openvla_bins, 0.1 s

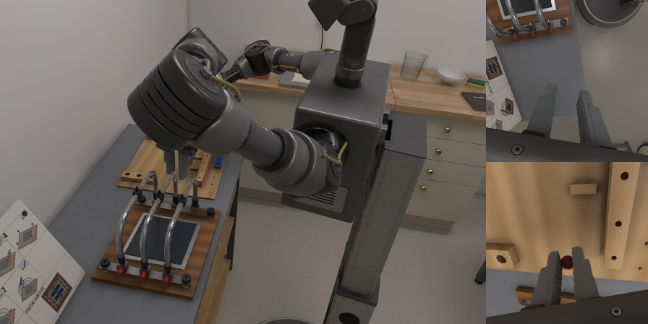R -212 -3 1643, -28 85 45, 96 22 19, 13. L -144 19 933, -7 81 58, 84 36 -40, 24. Base. Camera 1054, 7 -81 -58

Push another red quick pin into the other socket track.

120 138 119 107 122 132 0 128 128 128 128 128 128 56 128 128 128
